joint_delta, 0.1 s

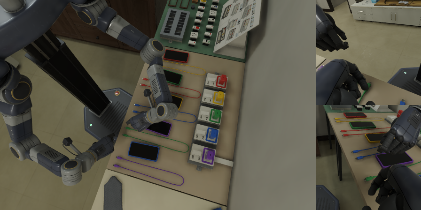R joints 75 38 -77 99 83 -97 -37, 344 -180 92, -40 19 -90, 42 91 0, 10, tips 17 29 106, 18 65 108, 6 43 74, -10 40 66, -22 39 60. L joints 8 60 -66 55 95 -99 -61, 406 -8 89, -39 19 -90, 42 91 1, 10, tips 17 -29 107, 18 -65 108, 6 -44 74, -10 -40 66, -21 -39 59. Torso joints 578. Base. Camera 663 -143 920, -23 28 -93, 83 56 -4

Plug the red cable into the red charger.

R500500500501500500500501t500500500i500500500m500500501r500500500l500500500 L500500500501500500500501t499500500i500499500m500500500r500499500l501500500 B500499563
